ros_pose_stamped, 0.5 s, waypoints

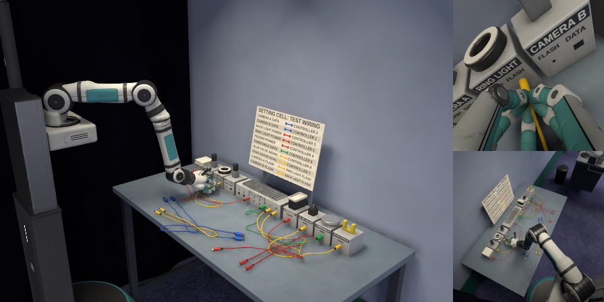R 687 -242 854, 89 0 -45, -45 0 -89, 4, tips 0 -8 144, 9 -2 145, 7 9 145, -6 8 146, -8 -2 145. Base. Camera -487 -1811 1748, 59 73 -34, 78 -63 0
pose: {position: {x: 0.6867, y: -0.2420, z: 0.8543}, orientation: {x: -0.603, y: 0.601, z: -0.371, w: 0.370}}
gripper: {position: 0.0035}
thumb: {thumb_x: 0.0000, thumb_y: -0.0080, thumb_z: 0.1444}
index: {index_x: 0.0087, index_y: -0.0019, index_z: 0.1447}
middle: {middle_x: 0.0066, middle_y: 0.0087, middle_z: 0.1452}
ring: {ring_x: -0.0061, ring_y: 0.0084, ring_z: 0.1459}
little: {little_x: -0.0079, little_y: -0.0019, little_z: 0.1449}
base: {forward: 0.0000, left: 0.0000, turn_left: 0.000}

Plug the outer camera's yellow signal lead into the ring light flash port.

pose: {position: {x: 0.6863, y: -0.2420, z: 0.8535}, orientation: {x: -0.603, y: 0.602, z: -0.370, w: 0.369}}
gripper: {position: 0.0328}
thumb: {thumb_x: 0.0000, thumb_y: -0.0247, thumb_z: 0.1470}
index: {index_x: 0.0223, index_y: -0.0075, index_z: 0.1464}
middle: {middle_x: 0.0140, middle_y: 0.0199, middle_z: 0.1469}
ring: {ring_x: -0.0145, ring_y: 0.0195, ring_z: 0.1471}
little: {little_x: -0.0225, little_y: -0.0073, little_z: 0.1465}
base: {forward: -0.0002, left: 0.0000, turn_left: 0.000}
